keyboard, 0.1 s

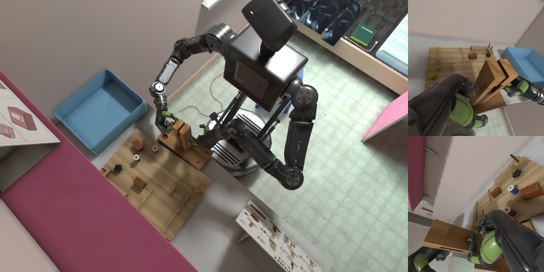R -131 1107 460, 79 1 -62, -60 26 -76, 12, tips 17 24 107, 18 58 108, 6 44 67, -10 41 60, -21 40 54. L -27 1089 432, -46 68 57, 60 -24 77, 42, tips 15 -7 124, 15 -86 125, 6 -43 74, -10 -40 66, -22 -39 60. Base. Camera 1261, 1 93 36, 100 -1 0

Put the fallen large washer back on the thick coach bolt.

R> d1 f1 s1 x2
